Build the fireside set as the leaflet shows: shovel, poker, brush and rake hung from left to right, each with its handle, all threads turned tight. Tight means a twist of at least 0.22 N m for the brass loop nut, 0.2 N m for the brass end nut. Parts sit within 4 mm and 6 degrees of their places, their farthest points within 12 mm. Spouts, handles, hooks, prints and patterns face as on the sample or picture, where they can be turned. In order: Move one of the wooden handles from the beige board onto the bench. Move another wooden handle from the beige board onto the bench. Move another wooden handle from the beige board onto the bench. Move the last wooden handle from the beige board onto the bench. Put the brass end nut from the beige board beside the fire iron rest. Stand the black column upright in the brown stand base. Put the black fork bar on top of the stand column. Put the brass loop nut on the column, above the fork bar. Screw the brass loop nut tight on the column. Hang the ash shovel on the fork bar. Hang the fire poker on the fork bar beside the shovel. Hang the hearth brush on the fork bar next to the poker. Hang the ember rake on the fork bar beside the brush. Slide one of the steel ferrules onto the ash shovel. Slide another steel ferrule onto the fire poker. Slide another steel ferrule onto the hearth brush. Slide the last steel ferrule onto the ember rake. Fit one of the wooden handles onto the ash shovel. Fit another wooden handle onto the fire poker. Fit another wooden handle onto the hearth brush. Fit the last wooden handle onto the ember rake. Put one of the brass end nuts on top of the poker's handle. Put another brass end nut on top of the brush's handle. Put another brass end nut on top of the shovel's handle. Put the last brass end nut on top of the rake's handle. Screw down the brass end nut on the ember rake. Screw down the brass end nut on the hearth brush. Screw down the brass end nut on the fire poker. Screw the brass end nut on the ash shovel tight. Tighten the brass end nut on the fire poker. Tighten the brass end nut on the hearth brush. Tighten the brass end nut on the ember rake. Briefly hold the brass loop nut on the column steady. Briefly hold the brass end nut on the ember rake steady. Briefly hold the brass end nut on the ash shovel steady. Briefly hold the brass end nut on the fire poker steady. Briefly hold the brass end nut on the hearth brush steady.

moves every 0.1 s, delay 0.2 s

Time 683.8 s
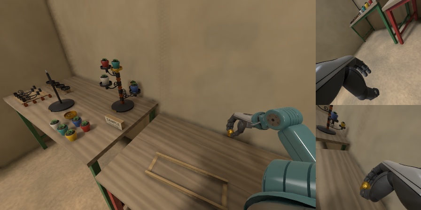C533 R586609366482598512504489599020t515527624i521562625m504561625e606595271 L421680164499600501565501424049t515485624i521421626m504421625e493591142 E459533

R499479500e502481502 L501479499e500479493
R500479500500500499500e502481502 L501479500499500499500e500479492
R500480500e501482502 L500480500e499480492
R500481500e501482502 L500481500e499480493
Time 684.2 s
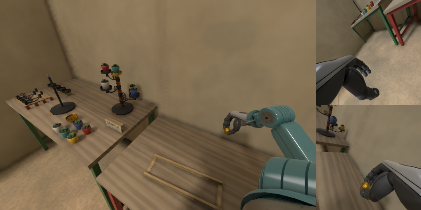C533 R584609369482598511504489599020t515527624i521562625m504561625e605596275 L418680167499600501565501424049t515485624i521421626m504421625e490592142 E459533

R500484500e500483500 L500484499e498481494
R500489500e499486500 L500489499e496484494
R500494500t500513497i500492498m501494498e498493500 L500494500e496489494
Le498495496
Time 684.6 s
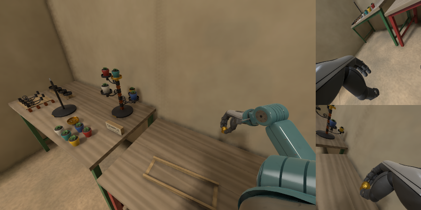C533 R582610371483598511504489599020t515527624i521562625m504561625e603597278 L416681169500600500565500424049t515485624i521421626m504421625e488592141 E459533

hold
R500499500
hold
hold
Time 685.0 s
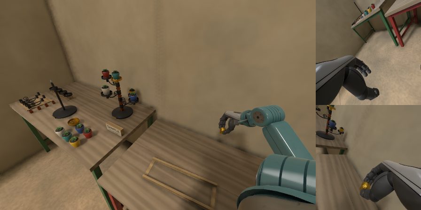C533 R581611372483598511504489599020t515527624i521562626m505561625e602598278 L416682170500600500565500424049t515485624i521421626m504421625e486592140 E459533

R500498500 L500499500
R500495500e500496502 L500496500e499494497
R500490500e500492502 L500491500e498489494
R500485500e500488502 L500486500e497484493
R500482500t502513497m500494497e500484502 L500482500e498481493
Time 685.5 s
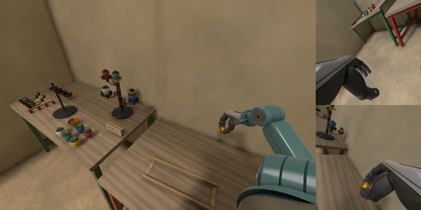C533 R581611372483598511504489599020t514527624i521562626m505561625e601599279 L416682170500600500565500424049t515485624i521421626m504421625e486592140 E459533

R500478500e500481502 L500478500e498478492
R500474499e501479503 L500475500e499475491
R500475499e501479503 L500475500e499476492
R500476500e501479502 L500477500e499478494
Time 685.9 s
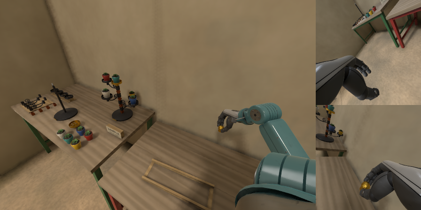C533 R579610374483598511504489599020t515527624i521562626m505561625e600600281 L414681172500600500565500424049t515485624i521421626m504421625e483592139 E459533

R500478500e501479502 L500478500e499479495
R500478500e501480501 L500479500e499479495
R500480500e500481501 L500480500e498480495
R500479500e500481501 L500480500e498479495
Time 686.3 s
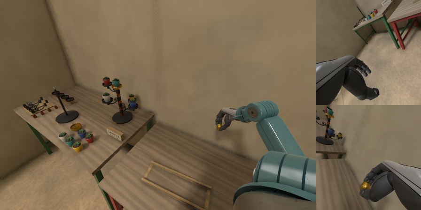C533 R578609376483598511504489599020t515527624i521562626m504561625e599600284 L412680174500600500565500424049t515485624i521421626m504421625e481591138 E459533

R500479500e500480501 L500480500e498479496
R500478500e500479501 L500479500e499478496
R500478500e500479501 L500478500e499477495
R500479500e500479501 L500478500e498478495
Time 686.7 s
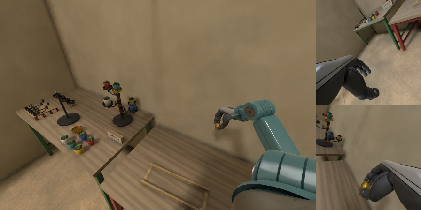C533 R576609377483598511504489599020t515527624i521562626m504561625e597601286 L411680176500600500565500424049t515485624i521421626m504421625e479591137 E459533

R500480500e500480500 L500480500e498479496
R500479500e500480501 L500479500e498479496
R500479500e500480501 L500480499e498479496
R500479500e500480501 L500479500e498478496
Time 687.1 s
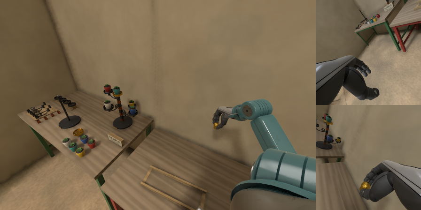C533 R575610379483598511504489599020t515527624i521562626m504561625e596601287 L410681177500600500565500424049t515485624i521421626m504421625e477591137 E459533

R500479500e500480501 L500479500e498478496
R500480500e499480501 L500481500e497479497
R500480500e499480501 L500480500e497478496
R499479500e500480501 L500479500e497477496
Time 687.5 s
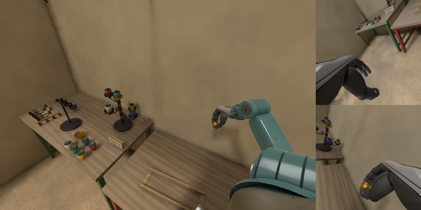C533 R574610380483598511504489599020t515527624i521562626m504561625e596602289 L409680178500600500565500424049t515485624i521421626m504421625e476591136 E459533

R500479500e500480501 L500479500e497477496
R500479500e499480501 L500480500e496477496
R500480500e499480501 L500480500e495476495
R500481500e499480501 L500481500e494476495
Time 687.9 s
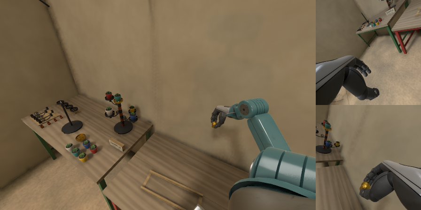C533 R574610381483598511504489599020t515527624i521562626m504561625e595602290 L408681179500600500565500424049t515485624i521421626m504421625e474590135 E459533

R500483499e498481499 L500483500e493477495
R500487499e497485499 L500487499e491480496
R500492500e497491500 L500493500e492486495
R500497500499500500500 Le494493496
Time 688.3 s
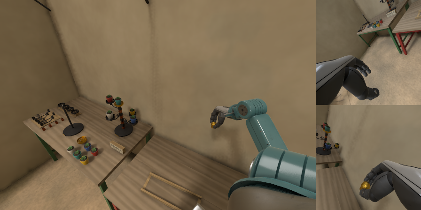C533 R573611381483598511504489599020t515527624i521562626m504561625e594603290 L408682179500600500565500424049t515485624i521421626m504421625e471589134 E459533

L500499500
R500499500500500500500
hold
hold
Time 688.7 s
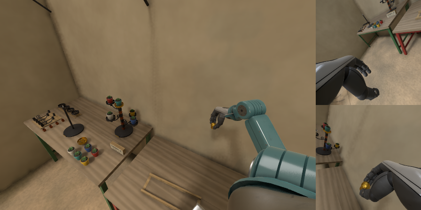C533 R573612381483598510504490599020t515527624i521562626m504561625e593602290 L408683179500600500565500424049t515485624i521421626m504421625e468587133 E459533

B499500498
B494502490
B486504476
B478507461
B471509448
